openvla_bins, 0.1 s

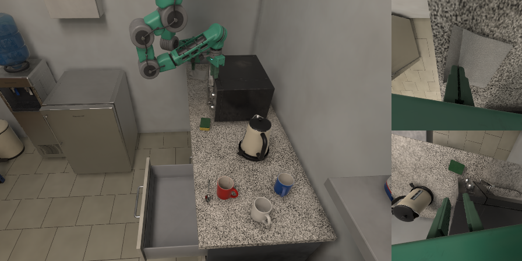R 104 -305 1327, -1 73 69, -49 -60 63, 28. L -22 -522 2026, -3 73 69, 98 14 -10, 1. Base. Camera 1953, 1 -73 -69

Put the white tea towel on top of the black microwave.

128 128 128 128 128 128 68 128 127 128 128 128 128 1 128 128 128
